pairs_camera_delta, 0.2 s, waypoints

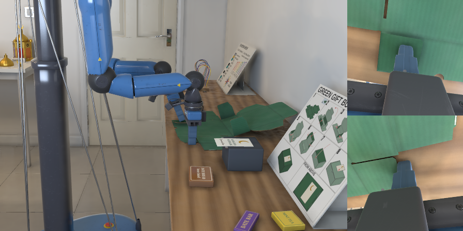R 68 94 1509, -2 96 27, 10 27 -96, 0. L 34 10 1762, 36 89 29, 10 27 -96, 0. Base. Camera 1304, 2 -96 -27

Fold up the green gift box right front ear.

R: position x=+0 y=+0 z=+6 rotation rx=+0.1 ry=+0.0 rz=+0.1 grip=+1 | L: position x=+0 y=+4 z=+1 rotation rx=+0.0 ry=-0.1 rz=+0.3 grip=+1 | base forward=+0 left=+0 turn_left=+0.0
